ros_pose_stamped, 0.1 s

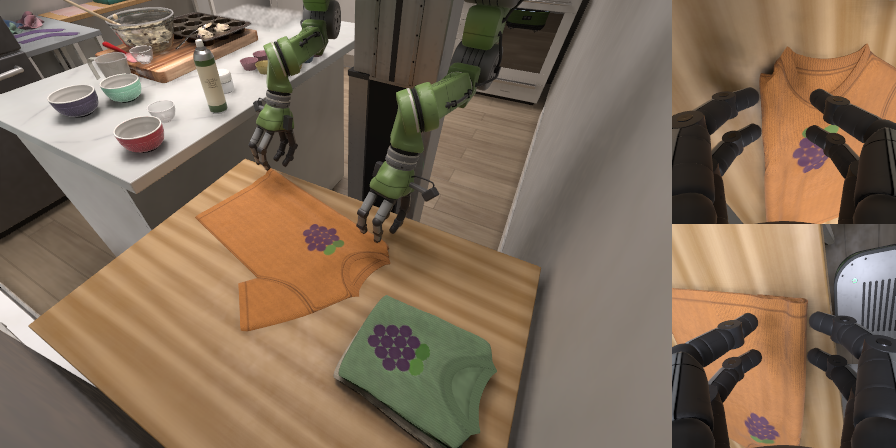R 247 -183 62, 31 -5 -95, -94 16 -31, 43, tips 19 -29 146, 18 29 146, -18 30 146, -18 -30 146. L 311 177 61, 31 -5 -95, 94 -17 31, 42, tips 19 29 146, 18 -29 146, -18 -29 147, -18 29 146. Base. Camera 759 373 578, -57 -39 -72, -55 83 -2
right_pose: {position: {x: 0.2470, y: -0.1828, z: 0.0621}, orientation: {x: -0.635, y: 0.756, z: -0.121, w: 0.102}}
right_gripper: {position: 0.0425}
right_thumb: {thumb_x: 0.0186, thumb_y: -0.0292, thumb_z: 0.1462}
right_index: {index_x: 0.0184, index_y: 0.0293, index_z: 0.1462}
right_middle: {middle_x: -0.0184, middle_y: 0.0297, middle_z: 0.1462}
right_ring: {ring_x: -0.0184, ring_y: -0.0295, ring_z: 0.1462}
left_pose: {position: {x: 0.3111, y: 0.1775, z: 0.0613}, orientation: {x: 0.757, y: 0.634, z: 0.102, w: 0.121}}
left_gripper: {position: 0.0422}
left_thumb: {thumb_x: 0.0186, thumb_y: 0.0290, thumb_z: 0.1465}
left_index: {index_x: 0.0184, index_y: -0.0292, index_z: 0.1464}
left_middle: {middle_x: -0.0184, middle_y: -0.0289, middle_z: 0.1467}
left_ring: {ring_x: -0.0184, ring_y: 0.0293, ring_z: 0.1462}
base: {forward: 0.0000, left: 0.0000, turn_left: 0.000}

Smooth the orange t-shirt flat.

right_pose: {position: {x: 0.2558, y: -0.1839, z: 0.0728}, orientation: {x: -0.638, y: 0.759, z: -0.100, w: 0.083}}
right_gripper: {position: 0.0421}
right_thumb: {thumb_x: 0.0186, thumb_y: -0.0291, thumb_z: 0.1461}
right_index: {index_x: 0.0184, index_y: 0.0290, index_z: 0.1461}
right_middle: {middle_x: -0.0184, middle_y: 0.0293, middle_z: 0.1461}
right_ring: {ring_x: -0.0184, ring_y: -0.0292, ring_z: 0.1461}
left_pose: {position: {x: 0.3208, y: 0.1769, z: 0.0721}, orientation: {x: 0.760, y: 0.636, z: 0.084, w: 0.100}}
left_gripper: {position: 0.0426}
left_thumb: {thumb_x: 0.0187, thumb_y: 0.0294, thumb_z: 0.1464}
left_index: {index_x: 0.0184, index_y: -0.0291, index_z: 0.1465}
left_middle: {middle_x: -0.0184, middle_y: -0.0285, middle_z: 0.1463}
left_ring: {ring_x: -0.0184, ring_y: 0.0291, ring_z: 0.1463}
